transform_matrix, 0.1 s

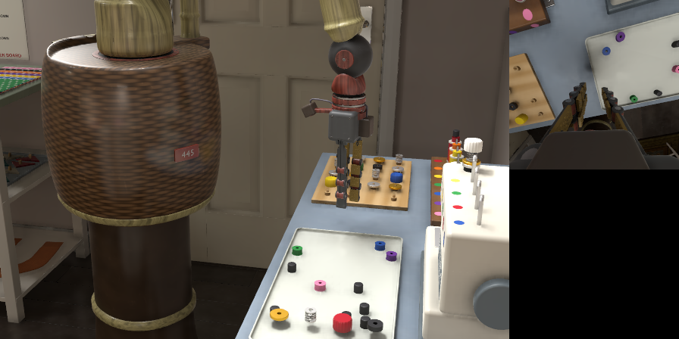R 464 196 92, 0 0 -100, 39 -92 0, 32. Base. Camera 1300 -800 608, -70 63 -34, 67 74 -1
matrix: 0.919 0.394 0.002 0.464 0.394 -0.919 0.001 0.196 0.002 0.000 -1.000 0.092; gripper: 0.032
base: 0.000 0.000 0.000

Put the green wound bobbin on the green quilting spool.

matrix: 0.929 0.369 0.003 0.465 0.369 -0.929 -0.006 0.139 0.000 0.006 -1.000 0.081
